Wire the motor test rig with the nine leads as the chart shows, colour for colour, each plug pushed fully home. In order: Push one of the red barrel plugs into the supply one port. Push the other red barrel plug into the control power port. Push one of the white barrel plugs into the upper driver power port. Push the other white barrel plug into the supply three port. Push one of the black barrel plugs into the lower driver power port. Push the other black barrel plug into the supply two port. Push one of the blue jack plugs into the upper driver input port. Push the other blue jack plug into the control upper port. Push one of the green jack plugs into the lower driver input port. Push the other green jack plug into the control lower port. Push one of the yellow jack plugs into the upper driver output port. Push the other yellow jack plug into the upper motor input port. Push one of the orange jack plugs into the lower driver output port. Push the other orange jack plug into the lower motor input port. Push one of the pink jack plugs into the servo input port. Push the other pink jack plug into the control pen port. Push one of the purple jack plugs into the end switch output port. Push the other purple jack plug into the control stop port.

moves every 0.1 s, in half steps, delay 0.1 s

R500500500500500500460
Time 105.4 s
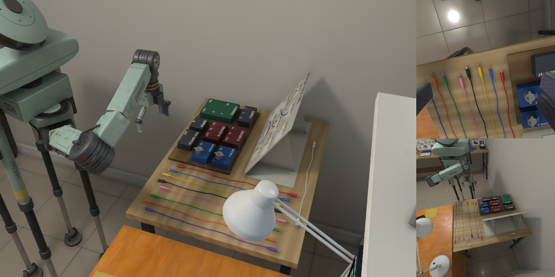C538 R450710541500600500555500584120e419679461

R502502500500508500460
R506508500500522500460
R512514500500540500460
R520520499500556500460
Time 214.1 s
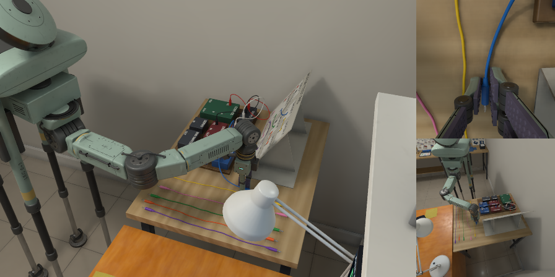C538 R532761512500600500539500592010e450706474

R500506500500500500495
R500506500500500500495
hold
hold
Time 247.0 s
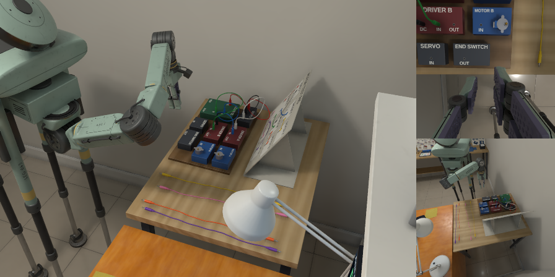C538 R469709567513599496464500407021e450675488

R486556394502502510500e434524398
R481562407502500510500e433524412
R481578415502500510500e431528420
R481588423500500508500
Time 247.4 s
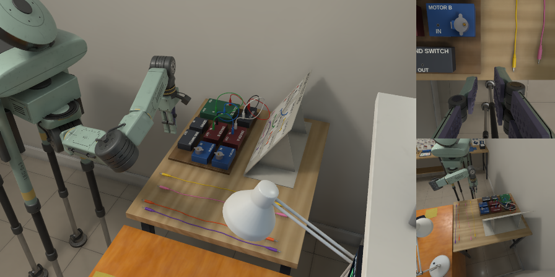C538 R466721545506600498464500407021e435680465

R482594433502500506500
R480596443502500506500
R485586463500500506500
R491576480
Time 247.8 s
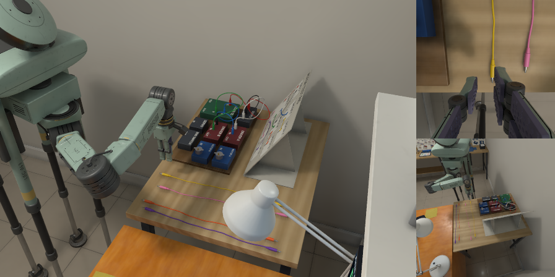C538 R462742532501600500464500407021e423692452

R498560492e496536490
R502548494500500500500
R502526498
hold
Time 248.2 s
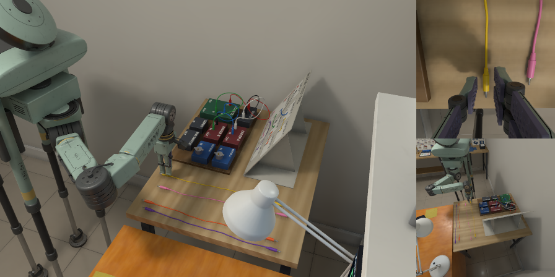C538 R461754530500600500464500407021e421700449

hold
R500500500
R500504500
R502514498
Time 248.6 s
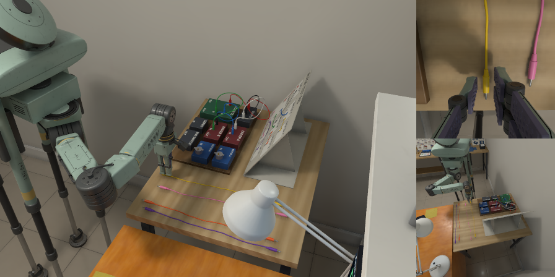C538 R461755530500600500464500407021e421701449

R504524496
R504528496
R502524496
R502514498
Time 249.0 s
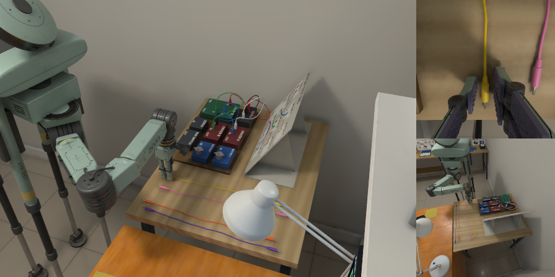C538 R462760529500600500464500407021e421703449

hold
hold
R500502502500500500479
hold
hold
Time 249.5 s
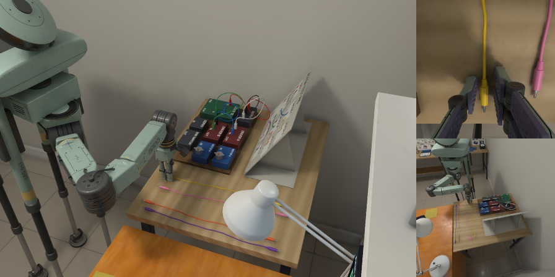C538 R462761529500600500464500407020e421704448

hold
hold
hold
hold
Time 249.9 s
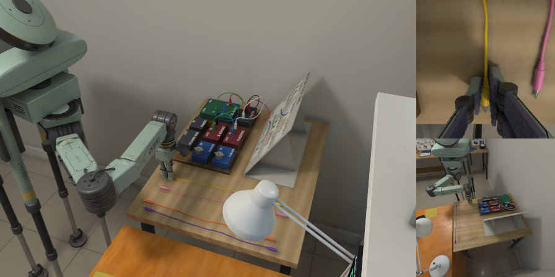C538 R462761529500600500464500407009e421704449

hold
R500470502
R502438508500500496500
R505412520498498490500
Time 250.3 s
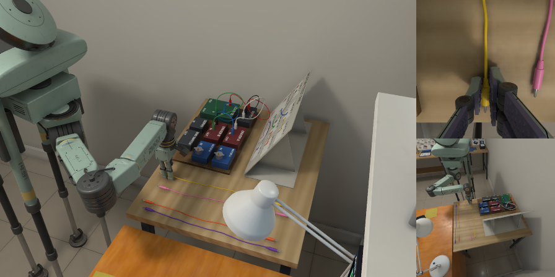C538 R462759529500600500464500407008e421703449

R507398532495496486500e523442525
R514390542495496480500
R520386547495496476500
R524388555493496476500
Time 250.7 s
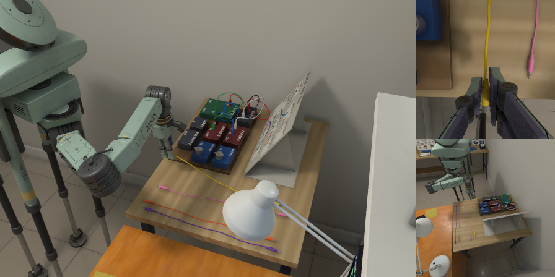C538 R464737536511599497466501406008e425689454

R524398563493494474500
R531406577493494472500e537426573
R539422589493494472500e545438584
R554446600491494470500e566464600
